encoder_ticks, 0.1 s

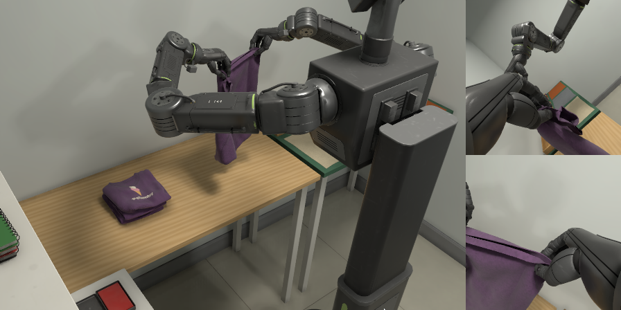R joints 62 39 -55 117 41 -71 63, 556 -59 499, 22 35 -91, 95 13 28, 0, tips 14 37 102, 17 50 105, 4 49 104, -10 45 102, -24 46 92. L joints 73 46 -68 86 134 -68 -67, 513 95 482, -6 -43 -90, 12 89 -44, 0, tips 13 -37 103, 18 -48 105, 3 -48 105, -11 -43 102, -23 -44 91. Torso joints 939. Base. Camera -595 901 1181, 64 -49 -59, -59 -81 3
2758,2494,1428,3385,2515,1237,2766,0,14,37,102,17,50,105,4,49,104,-10,45,102,-24,46,92,2881,2566,1273,3032,3570,1272,1283,0,13,-37,103,18,-48,105,3,-48,105,-11,-43,102,-23,-44,91,939,0,0,2048

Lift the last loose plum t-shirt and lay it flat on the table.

2854,2513,1367,3410,2519,1185,2737,0,15,48,97,17,39,101,4,45,103,-10,44,102,-24,46,92,2870,2556,1264,3032,3553,1302,1283,0,15,-52,96,17,-36,100,4,-44,103,-11,-43,102,-23,-44,91,939,0,0,2048
